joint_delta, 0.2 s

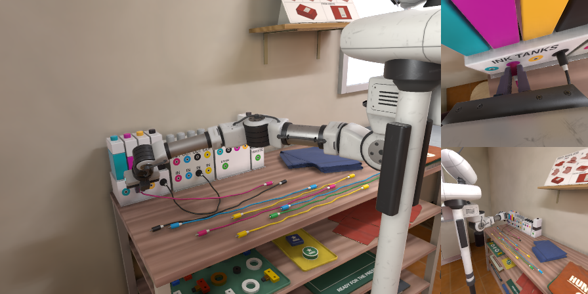R joints -19 91 -102 54 -125 73 84, 862 472 58, 67 -2 -74, -3 -100 1, 13. Torso joints 618. Base. Camera -196 701 532, 84 -45 -31, -49 -87 -6

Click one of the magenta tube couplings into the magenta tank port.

R500501501502503505498514 B500500500
